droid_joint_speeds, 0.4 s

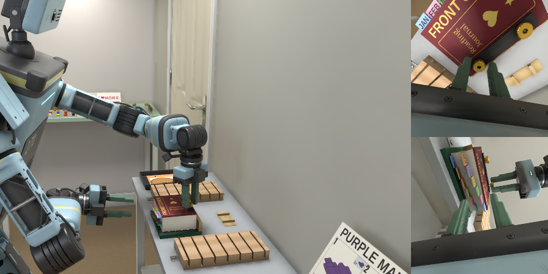R joints 51 12 -101 109 -54 -95 -1, 358 43 73, 98 15 -14, 14 3 99, 36. L joints 86 9 -71 72 63 -95 10, 546 33 90, 0 -1 -100, 72 69 -1, 29. Torso joints 454. Base. Camera 411 -1245 665, 13 95 -27, 99 -12 4

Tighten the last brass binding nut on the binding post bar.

[0.00, 0.00, 0.00, 0.00, 0.00, 0.00, 0.00, 0.67, -0.17, -0.07, 0.29, 0.01, -0.27, -0.17, 2.01, 0.74, 0.000, 0.000, 0.000, 0.000]
